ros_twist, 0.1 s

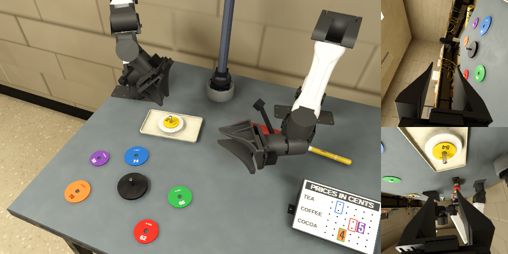R 204 -159 124, 13 71 -70, -99 14 -4, 45. L 352 41 156, 29 -96 0, -1 0 -100, 44. Camera 854 60 711, -68 -14 -72, -19 98 -1

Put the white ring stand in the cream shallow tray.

right_twist: {linear: {x: -0.015, y: -0.007, z: 0.003}, angular: {x: -0.02, y: 0.05, z: 0.03}}
right_gripper: {position: 0.045}
left_twist: {linear: {x: 0.000, y: 0.000, z: 0.000}, angular: {x: 0.00, y: 0.00, z: 0.00}}
left_gripper: {position: 0.043}
